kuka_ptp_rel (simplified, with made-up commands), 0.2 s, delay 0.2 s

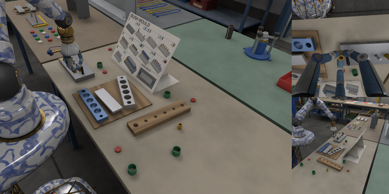R joints -63 42 -34 107 35 41 -38, 424 268 92, 1 0 -100, 69 72 1, 12, tips 0 -12 145, 13 6 146, -14 7 146. Torso joints 577. Base. Camera -30 -622 707, 57 50 -64, 68 -73 3

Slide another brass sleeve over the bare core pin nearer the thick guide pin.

PTP_REL {A1 0.12, A2 4.85, A3 -0.49, A4 -10.70, A5 0.18, A6 5.84, A7 2.21}
GRIP(0.1)
SET_torso({t1 -1.4})
